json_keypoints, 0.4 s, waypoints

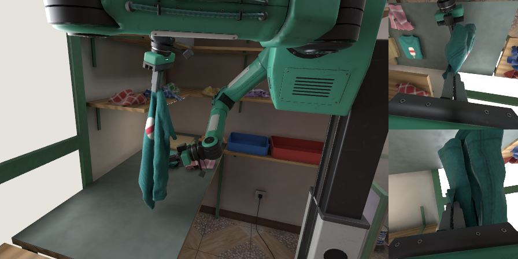R 508 -12 1015, 92 19 -34, -20 98 -1, 3. L 514 34 1309, 23 -18 -96, 17 98 -14, 3. Base. Camera 178 726 1387, 25 -93 -28, -96 -28 5
{"right": {"points": [396.9, -34.3, 1055.9, 509.9, -23.2, 1015.4, 505.2, -0.3, 1015.3]}, "left": {"points": [486.3, 55.7, 1423.6, 516.2, 45.4, 1307.3, 512.4, 23.1, 1310.5]}, "base": [0.0, 0.0, 0.000]}

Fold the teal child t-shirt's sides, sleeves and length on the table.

{"right": {"points": [394.3, -56.2, 1066.2, 506.3, -37.4, 1025.5, 499.6, -13.7, 1025.3]}, "left": {"points": [486.3, 56.0, 1423.8, 516.5, 47.2, 1307.2, 512.2, 22.2, 1310.9]}, "base": [-0.2, 0.0, 0.000]}
